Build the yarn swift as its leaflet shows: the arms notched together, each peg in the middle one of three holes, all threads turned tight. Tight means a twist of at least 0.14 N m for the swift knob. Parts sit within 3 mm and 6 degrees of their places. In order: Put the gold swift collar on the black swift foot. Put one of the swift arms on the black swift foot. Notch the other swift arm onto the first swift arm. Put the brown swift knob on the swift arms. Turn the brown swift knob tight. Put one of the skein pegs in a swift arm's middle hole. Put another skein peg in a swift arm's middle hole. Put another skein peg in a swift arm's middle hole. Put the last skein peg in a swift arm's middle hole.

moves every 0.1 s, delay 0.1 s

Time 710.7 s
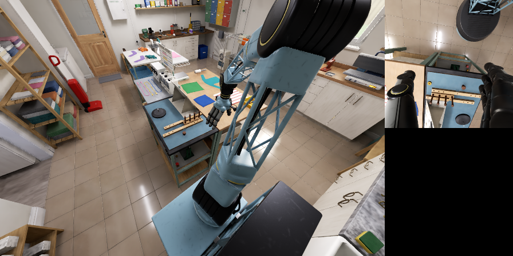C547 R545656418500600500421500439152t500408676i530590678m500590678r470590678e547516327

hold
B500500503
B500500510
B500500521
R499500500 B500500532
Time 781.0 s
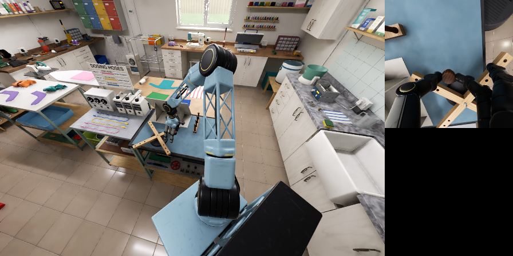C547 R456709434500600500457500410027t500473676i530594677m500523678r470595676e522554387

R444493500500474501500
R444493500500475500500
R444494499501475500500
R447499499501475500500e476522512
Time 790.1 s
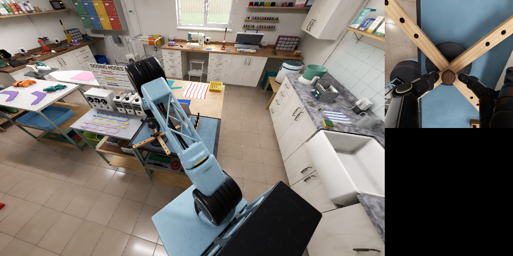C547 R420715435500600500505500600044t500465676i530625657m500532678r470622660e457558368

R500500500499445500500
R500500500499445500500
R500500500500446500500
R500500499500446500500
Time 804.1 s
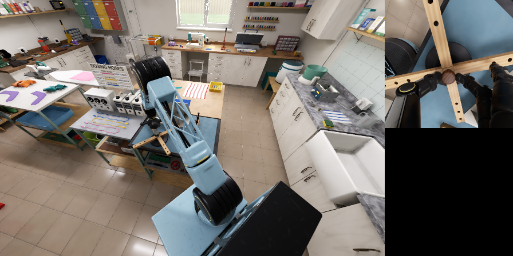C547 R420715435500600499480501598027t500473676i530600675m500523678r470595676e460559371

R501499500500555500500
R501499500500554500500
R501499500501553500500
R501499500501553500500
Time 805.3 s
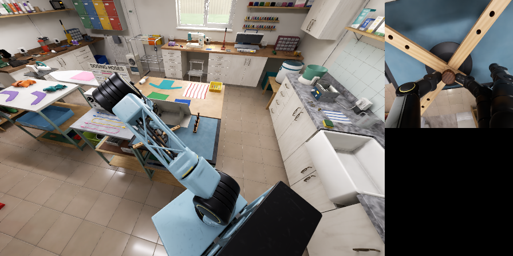C547 R421716435499600500586501448027t500473676i530600675m500523678r470595676e433566352

R501499500500548500500
R500499499500547500500
R500499499500546500500
R500499499500536499500
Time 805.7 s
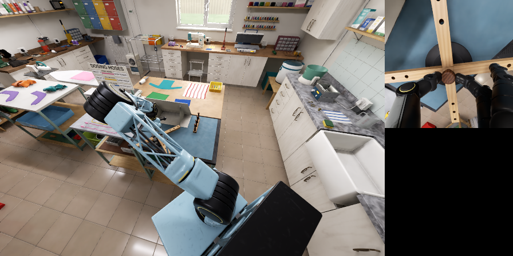C547 R421716435499600501531501405027t500473676i530600675m500523678r470595676e426572346

R500499500500518499500
R500499499500504500500
hold
hold
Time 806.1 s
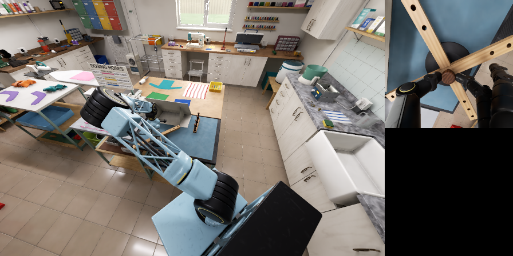C547 R421716435500600501507501400027t500473676i530600675m500523678r470595676e422575343

R500499500500498500500t500506498m500492497
R500499500500497500500t500501500m500500501
R500499499500497500500t500499500m500501500
R500499499500494500500t500499500
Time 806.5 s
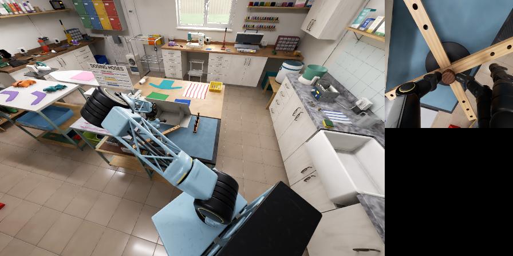C547 R421715435500600501510501401029t500472676i530600675m500525678r470595676e423574343

R501500499500480500500t500499499m500500499
R501500500500464500500t500499500m500501500
R501500501500456500500t500495500i500502499m500505500r500502499
R500500501500454500500t500494500i500513492m500507500r500515492
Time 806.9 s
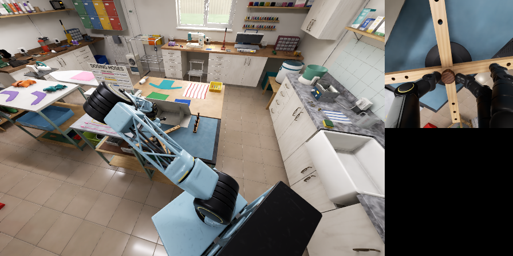C547 R421715435500600501546501411032t500470676i530600675m500525678r470595676e426572346

R500500500500454500500t500495500i500519488r500520489
R501499500500453500500t500498500i500519487r500520488
R501499501500452500500i500512491r500515489
R501500501500451500500i500507494r500510492
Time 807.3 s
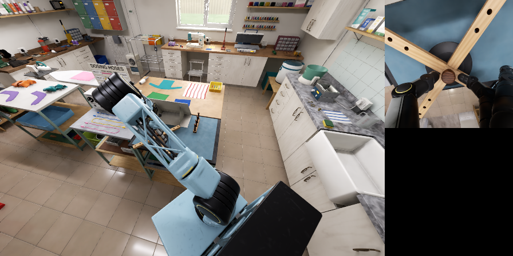C547 R421715435500600500592500461043t500465676i530619662m500532678r470616665e433566351

R500500501500451500500i500504496r500507494
R501500500500450500500
R500499500500449501500i500504497
R500499500499448500500i500503497
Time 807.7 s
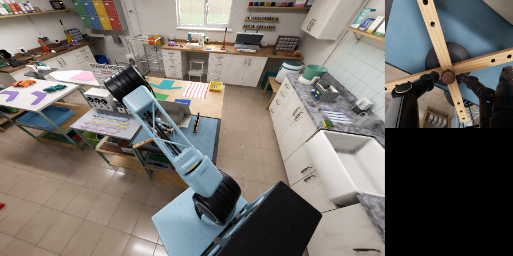C547 R421716435500600500594500534043t500465676i530621661m500532678r470624657e442562358

R500500501500448500500i500504496
R499500501500448500500i500502498
R499499500499447500500i500501499
R499499500499446500500
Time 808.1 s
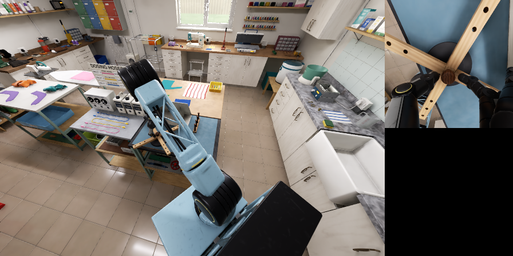C547 R421715435500600500543500590043t500465676i530625657m500532678r470624657e451560364

R500500500500445500500
R500500500500445500500
R500500500500446500500
R500500500499446500500
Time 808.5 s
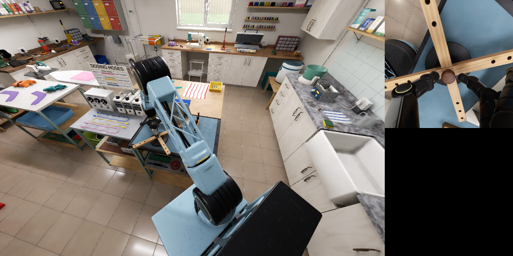C547 R420715435501600500464501593043t500465676i530625657m500532678r470624657e460558371

R499500499499446500500
R499500499500445500500
R499500499500446500500
R500500500500447500500
